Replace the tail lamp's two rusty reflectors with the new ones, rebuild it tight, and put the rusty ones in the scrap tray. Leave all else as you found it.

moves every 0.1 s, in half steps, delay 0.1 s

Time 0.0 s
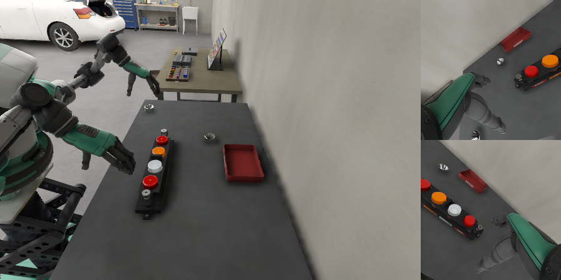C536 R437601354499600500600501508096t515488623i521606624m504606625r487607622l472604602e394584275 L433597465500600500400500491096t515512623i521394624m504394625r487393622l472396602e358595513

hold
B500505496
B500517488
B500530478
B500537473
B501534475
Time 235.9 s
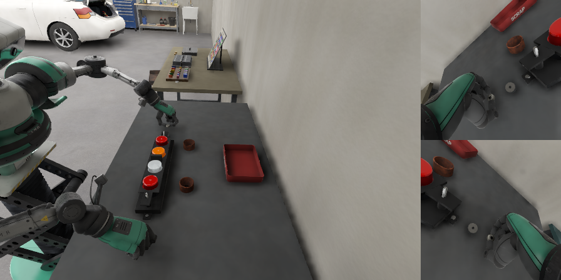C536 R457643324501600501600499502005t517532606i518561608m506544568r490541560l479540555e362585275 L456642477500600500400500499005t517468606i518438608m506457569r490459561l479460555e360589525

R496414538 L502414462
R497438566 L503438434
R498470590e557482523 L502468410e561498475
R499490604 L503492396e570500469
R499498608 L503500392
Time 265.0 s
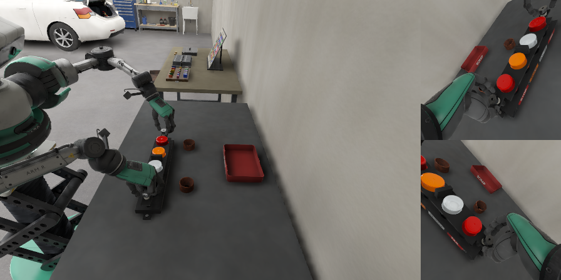C536 R457630357500600499590500543032t515523624i524570625m506570626r490540563l478540558e379573283 L456628444500600500406500535032t515477624i523430625m506430626r490460565l478461557e378577517

R502500498500408500500r500500502 L502500498500406500500l501500502
R502500500502408502500r500500502 L502500500502406500500r500500501
R502498500502408502500e531542515 L502500500502406500500
R500498500500400500500 L500500500502400502500
R498502500500390500500m500499500 L500500500502390502500i500501500m500501500e572482421
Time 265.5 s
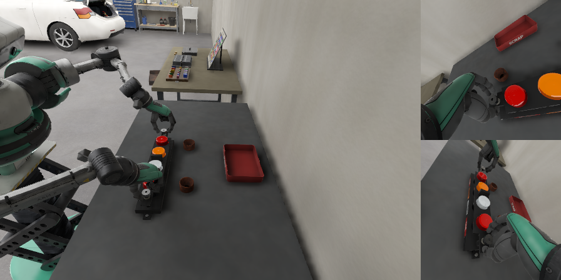C536 R457630357500600499530501595032t515523624i524570625m506570626r490540565l479539559e384581286 L457628444501600499411500455032t515477624i523430625m506430626r490460566l479461559e390575507

R500498502500382500500t500505500i500495500m500495500 L500500500502382502500t500495500i500505500m500505500e570480411
R500500502500380500500i500491500 L500498502502380502500t500490500e560464405
R500500500500412500500i500496500m500495500 L498500502502412502500t500496500i500505500m500506500
R500498500500464500500t500504500i500496500m500494500 L498496502504464502500i500506500m500505500
R500498500498528500500t500501500i500499500m500499500 L498500502502526502500t500497499i500502499m500502499e489490514
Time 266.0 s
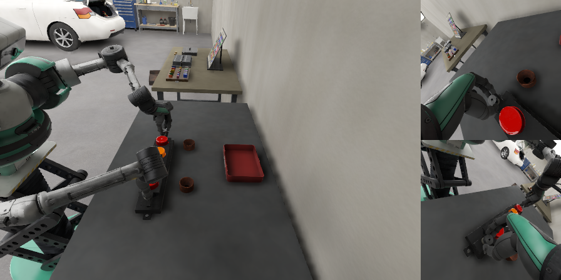C536 R457630357500600501454499589021t515528624i524564625m506564626r490540565l479539559e398583300 L457628444501600500468500405021t515473624i523436626m506436626r490460566l479461559e402570490

R498500500498580500500t500508498i499495499m500497498r500501499l500500499 L498498500500578502500t501485496i499505498m500505497r500499498l500500499
R498500498498610500500t501514496i499493498m500495497r500500497l501500497 L496498500500608502500t502475491i499509496m500509495r500500497l500500497
R498500498500620500500t502518494i498490497m500492496 L496500502500620500500t501472490i499510497m500511495e432506587
R500498500502616500500t503519493i498489496m500490496r500500497 L498498502500616500500i499511496m499513494r500500497
R500498502502606498500t504521492i498487495m499489495r500500497l500500498 L498498504500606500500m499513495r500500497l501499498
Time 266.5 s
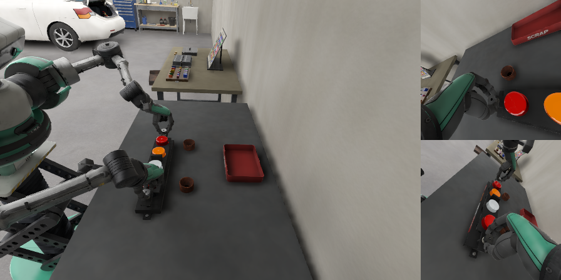C536 R457630357500600499537501593017t514531623i524563625m506563625r490540562l479539557e383581285 L457628444500600500408500462016t518469624i524439624m506437625r490460563l479461556e389570507

R500498502502598498500t504523491i498486495m499488495l500500498e465478478 L500498504500600500500t499475490l501499498
R500498500502596498500m499489495r500500497l500500498 L500498504498598500500t498476490r500500497l501499498
R500498502502596498500m500490496r500500497l500501498 L500500504498596500500l500500498e456518534
R500498502500596500500l500501498e514498509 L502500504498596500500
R500496502500596500500 L502498504498596500500m500513494r500499497l500500498
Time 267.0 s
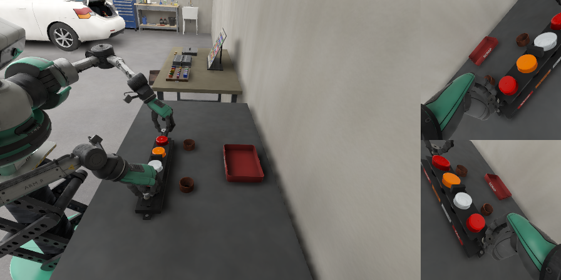C536 R457630357500600500594500535016t515531623i524563625m506562624r490540558l479540553e379578283 L456628444500600501410499544015t517468624i524439624m506437625r490460559l479460553e378575517

R502498502500598500500r500501499l500501498 L504498504498596500500
R502498502500600500500 L504500502498598500500
R502498500500600500500 L504500502498600500500t498476490r500499499l500499499
R502498500500606500500r499501499l500501499e571478573 L504500502498606500500
R502498500500614500500 L504498502498614500500
